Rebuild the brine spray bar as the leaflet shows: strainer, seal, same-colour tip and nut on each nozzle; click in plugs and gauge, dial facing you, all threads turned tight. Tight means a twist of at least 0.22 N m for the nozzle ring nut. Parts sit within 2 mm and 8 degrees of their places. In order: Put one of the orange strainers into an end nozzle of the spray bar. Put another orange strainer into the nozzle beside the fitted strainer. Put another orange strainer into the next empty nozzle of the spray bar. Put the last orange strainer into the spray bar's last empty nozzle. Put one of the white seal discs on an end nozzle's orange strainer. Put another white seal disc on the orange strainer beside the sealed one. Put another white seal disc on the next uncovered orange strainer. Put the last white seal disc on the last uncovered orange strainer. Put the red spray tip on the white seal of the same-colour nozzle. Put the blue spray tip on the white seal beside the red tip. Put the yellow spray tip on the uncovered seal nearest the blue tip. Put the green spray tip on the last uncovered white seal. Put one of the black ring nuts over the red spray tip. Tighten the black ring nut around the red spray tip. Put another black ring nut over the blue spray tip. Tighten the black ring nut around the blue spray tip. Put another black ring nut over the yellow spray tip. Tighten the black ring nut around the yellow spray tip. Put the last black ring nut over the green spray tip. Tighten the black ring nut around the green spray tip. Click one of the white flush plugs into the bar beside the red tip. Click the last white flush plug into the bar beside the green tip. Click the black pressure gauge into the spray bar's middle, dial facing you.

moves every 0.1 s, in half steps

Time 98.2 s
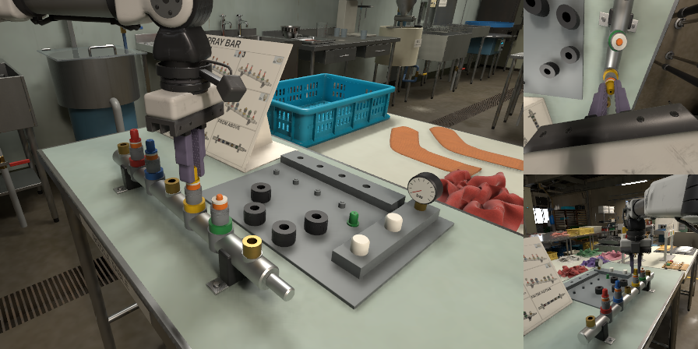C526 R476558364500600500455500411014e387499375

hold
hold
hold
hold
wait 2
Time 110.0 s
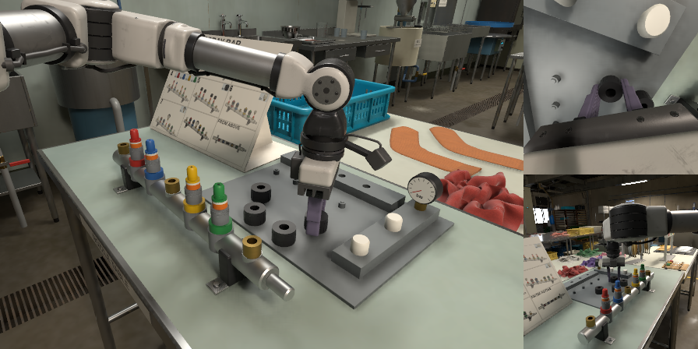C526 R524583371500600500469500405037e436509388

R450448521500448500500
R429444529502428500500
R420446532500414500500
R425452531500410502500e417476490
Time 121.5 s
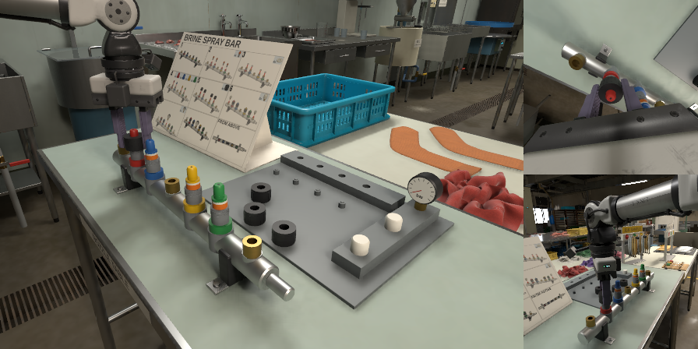C526 R442562405499600500599501490037e366494357

R500500500498628498500e496526502
R500500500498628498500
R500500500496630498500
R500500500496630498500
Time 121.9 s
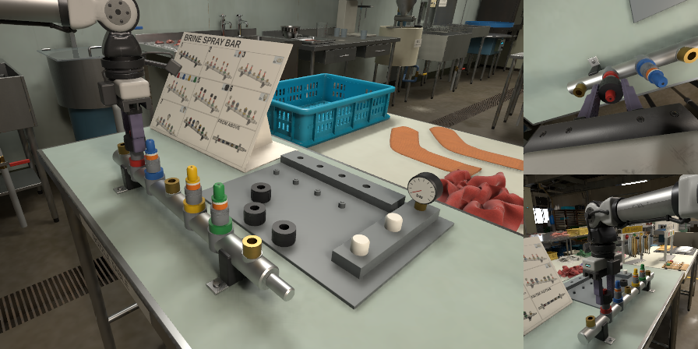C526 R442562404499600501545501411037e365498357

R500500502496628498500
R498500502496628500500
R498500502496628500500
R500500502496628500500
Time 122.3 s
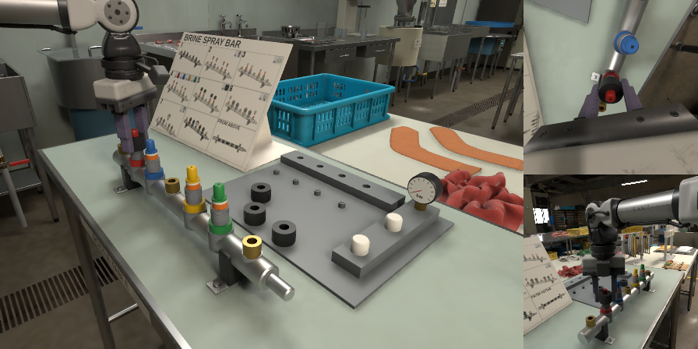C526 R442562404500600501468501405037e364500357

R500500502496628500500
R500500502496628500500
R500500502498628500500
R500500502498630500500
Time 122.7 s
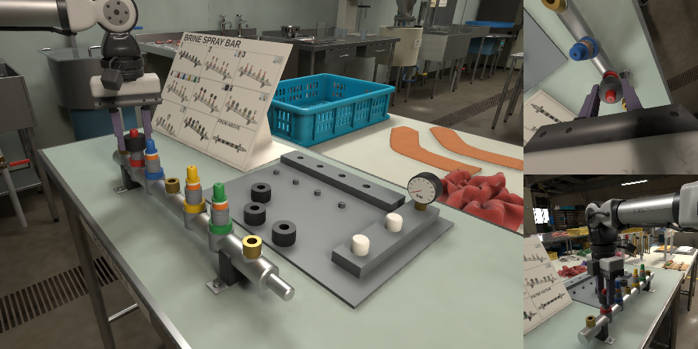C526 R442562404500600501403500475037e364503357

R500500502498630500500e500516502
R500500502498602500500
R500500502498554500500
hold
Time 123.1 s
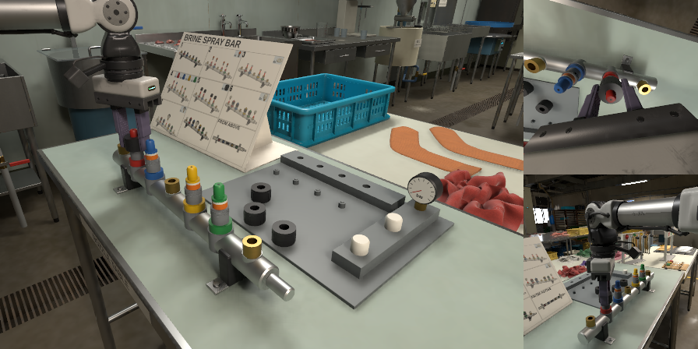C526 R442562404500600501409500542037e364505357

hold
hold
R500500502498500500512
hold
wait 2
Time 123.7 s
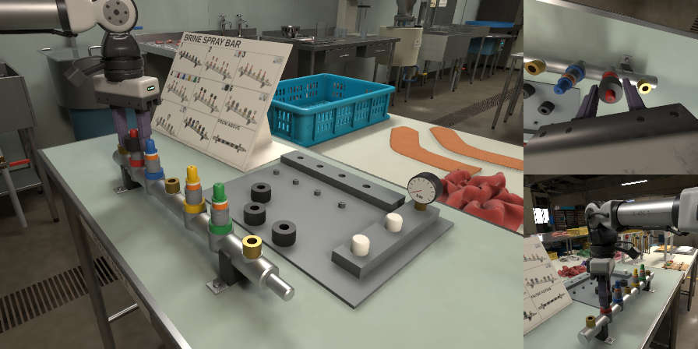C526 R442562405500600501410500543049e364505358

hold
hold
R500500500500472502500
R500500500500424502500
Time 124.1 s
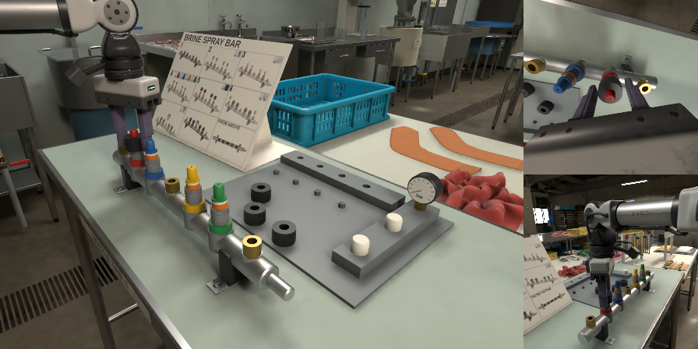C526 R442562405500600500407500538049e364505358

R500500500502388502500
R500500500502374500500
R500500500502372500500
R500500500500372500500e498494498
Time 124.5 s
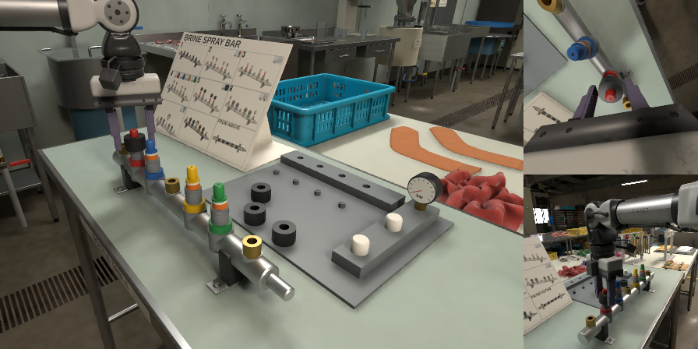C526 R442562405500600501409500458049e364502358

R500500500500372500500
R500500500500372500500
R500500500500370502500
R500500500500370502500e504490502
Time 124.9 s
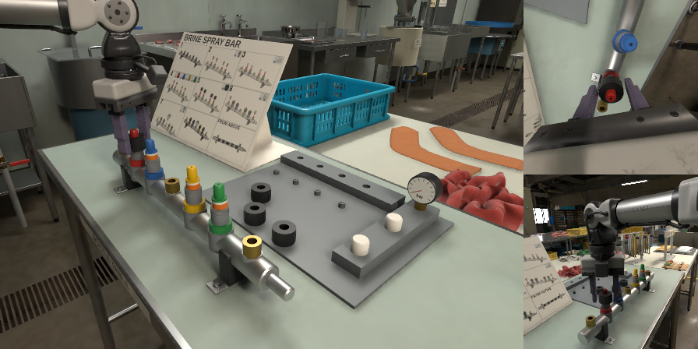C526 R442562405500600500476500403049e365500358

R500500500502372502500
R500500500502372500500
R500500500502372500500
R500500500500372500500
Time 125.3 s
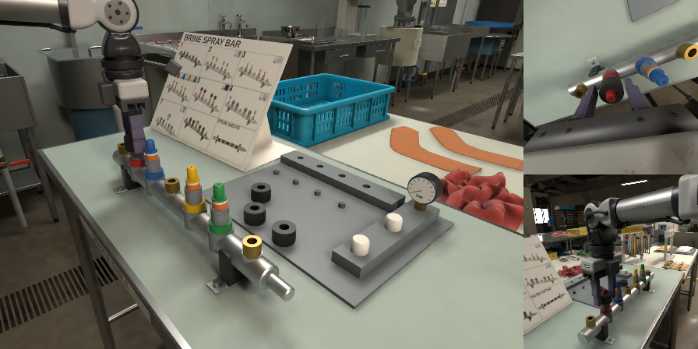C526 R442562405500600500552500414049e365497357

R500500500500372502500
R500500500500372502500e502490500
R500500500502372502500
R500500500502372500500
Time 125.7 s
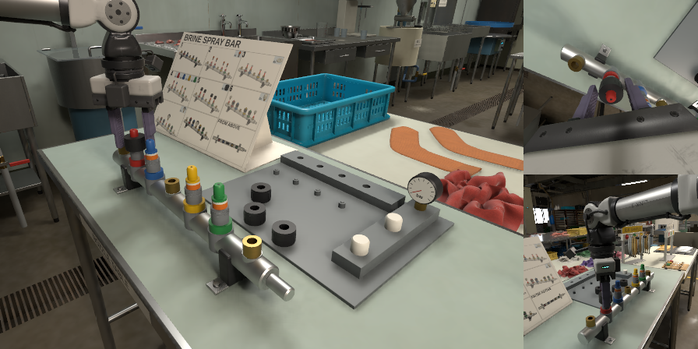C526 R442562405500600500600500497049e365495357

R500498500502372500500
R500500500500370500500
R500500500500370502500
R500500500500372502500
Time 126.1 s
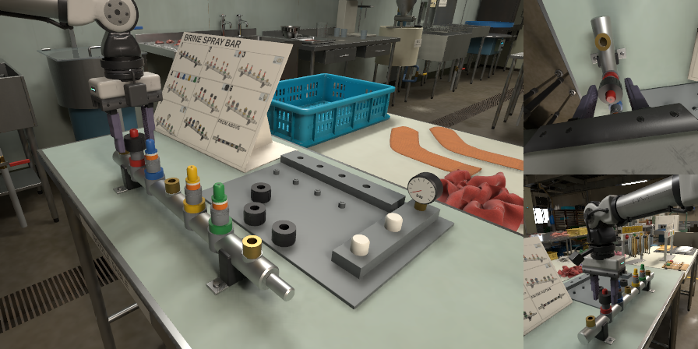C526 R442562405500600500564500577049e366490357

R500500500500400502500
R500500500500446500500e502496500
hold
hold
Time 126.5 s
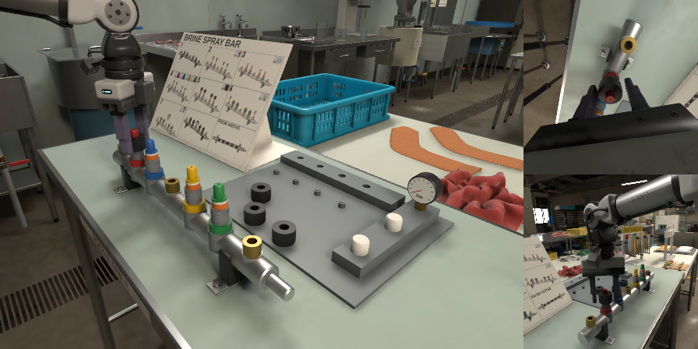C526 R442562405500600500523500597049e367488357

hold
R500500500500500500475
hold
hold
hold
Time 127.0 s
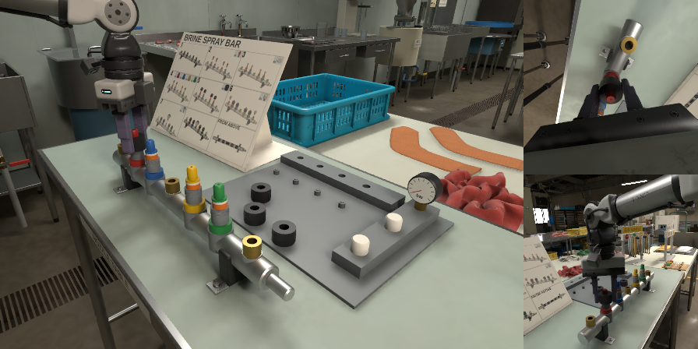C526 R442562404500600500523500597037e367488357

hold
hold
R500500502500528500500
R500500502500574500500
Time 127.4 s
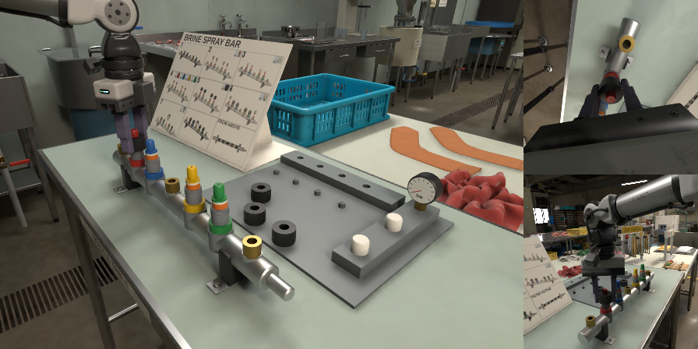C526 R442562404500600500535500594037e367488357

R500500502500612498500
R500500500500626498500
R500500500500628498500
R500500500500628498500
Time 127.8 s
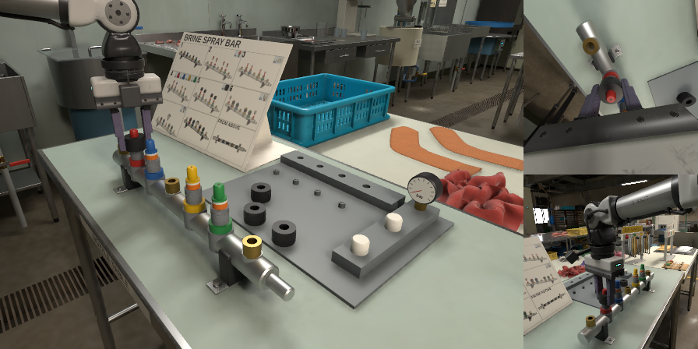C526 R442563405500600500590500544037e366492357

R500500500498630498500e494528501
R500500500498630498500
R500500500498628498500
R500500500498628498500
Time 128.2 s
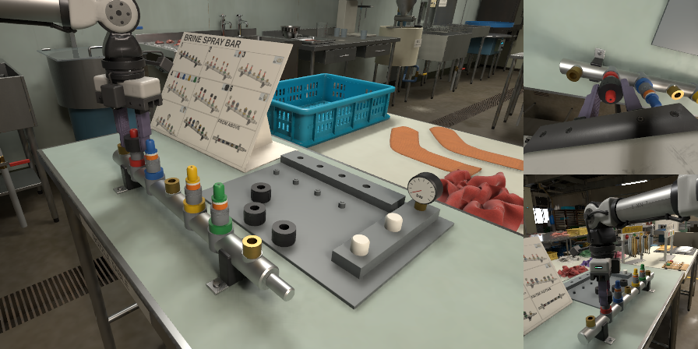C526 R442563405499600500585501448037e365496358

R498500500498628498500
R498500500498628498500
R498500500498628498500
R498500500498630498500
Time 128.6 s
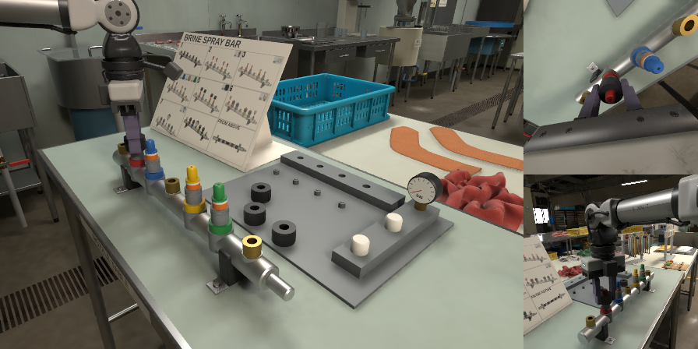C526 R442563404500600501513501401037e365499357

R498500502498630500500
R498500502498628500500e500518502
R498500502498628500500
R498500502498628500500
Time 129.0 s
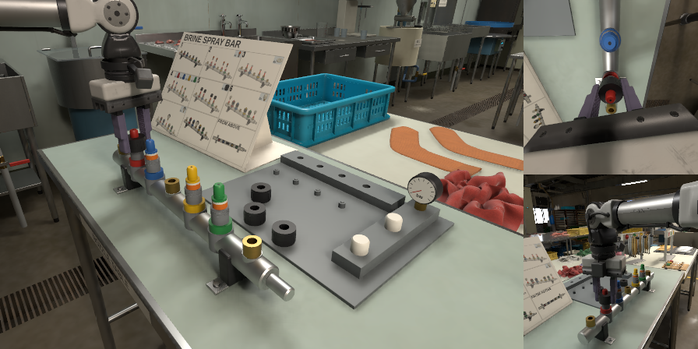C526 R442563404500600501431501428037e364502357

R498500502498628500500
R498500502498628500500
R500500504498628500500
R500500504500628500500
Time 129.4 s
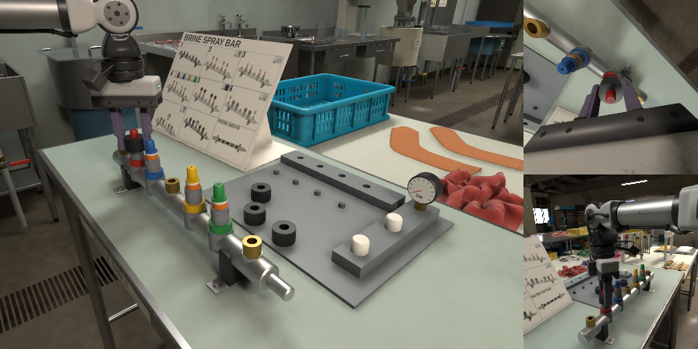C526 R442563404500600500400500498037e364504358

R500500504500602500500
R500500504500556500500
hold
hold
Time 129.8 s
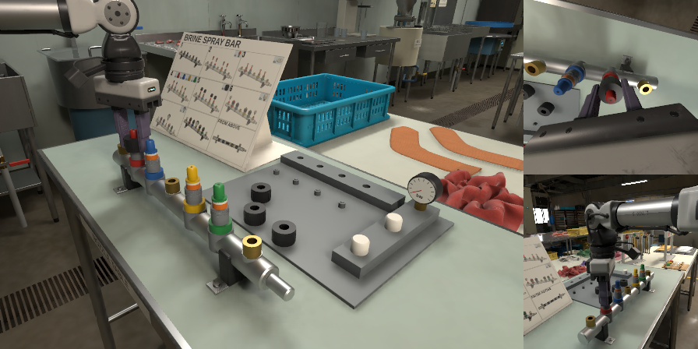C526 R442563404500600500410500543037e364504358

hold
R500500504500498500513
hold
hold
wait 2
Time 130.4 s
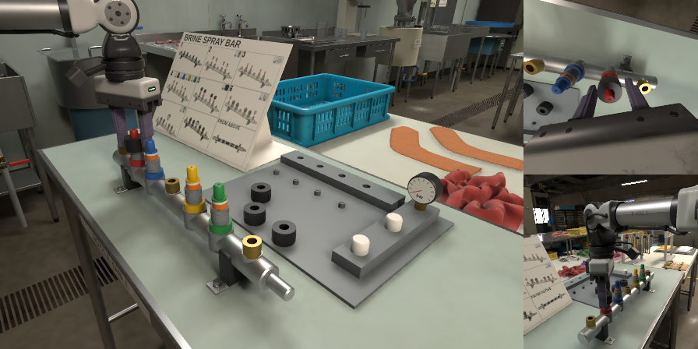C526 R442563405500600500410500543050e364504358

hold
R500500498500474500500
R500500498500430500500
R500500500502392500500e498498498
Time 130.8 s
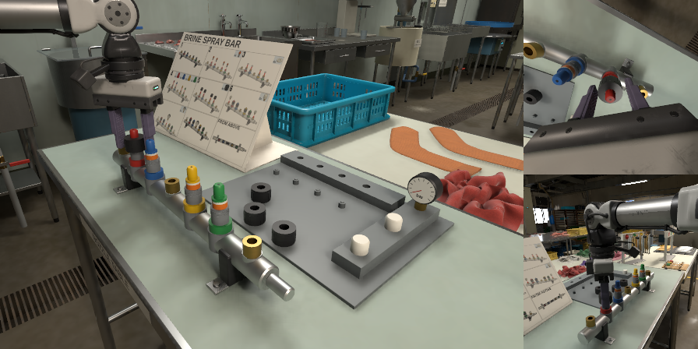C526 R442563405500600500403500523050e364504358

R500500500502378502500
R500500500500376502500
R500500500500378500500
R500500500502378500500
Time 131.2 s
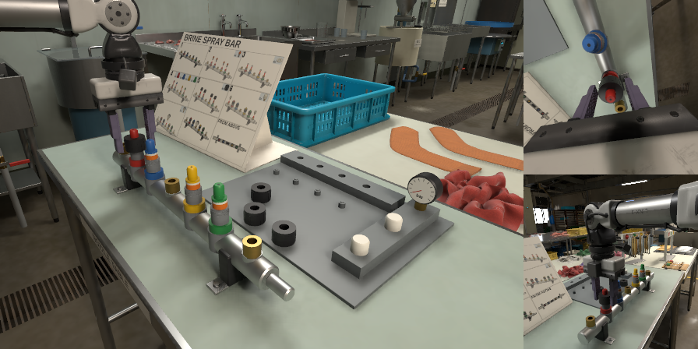C526 R442563405500600500425500434050e365502358

R500498500502378500500e498494498
R500498500500376500500
R500500500500376500500
R500502500500376502500
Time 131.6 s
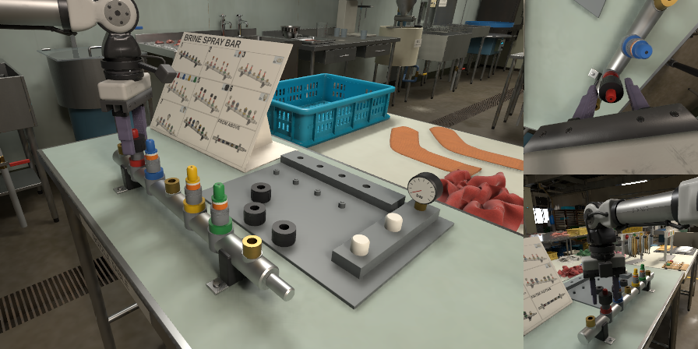C526 R442563405500600500501500400050e365500358

R500500500500378502500
R500500500502378502500
R500500500502376500500e500490498
R500500500502376500500
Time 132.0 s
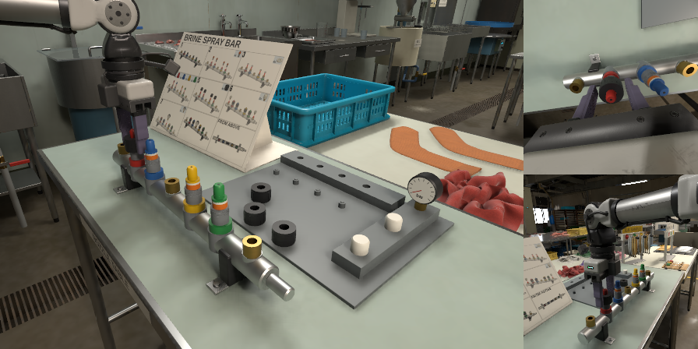C526 R442563405500600500576500435050e365497358

R500500500500376500500
R500500500500378502500
R500500500500378502500
R500500500502378502500e502486498
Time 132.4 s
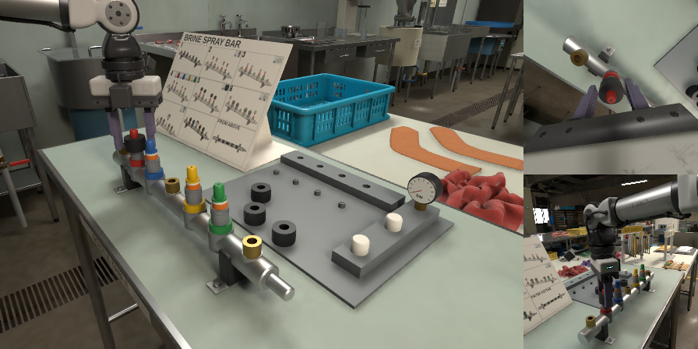C526 R442563405500600500599500515050e366494357

R500498500502376500500
R500500500502376500500
R500500500500376502500
R500500500500404502500
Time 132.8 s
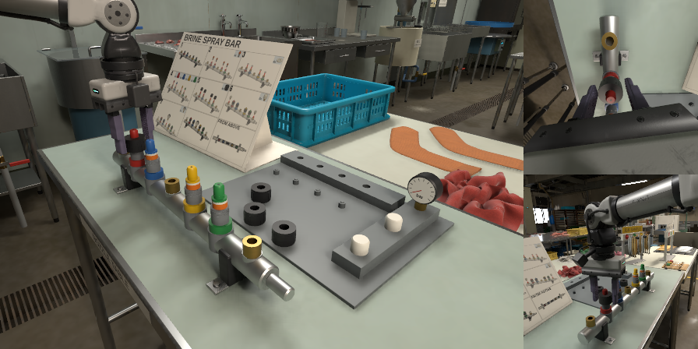C526 R442563405500600500554500584050e366491357

R500500500500448500500
hold
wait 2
R500500500500500500475
hold
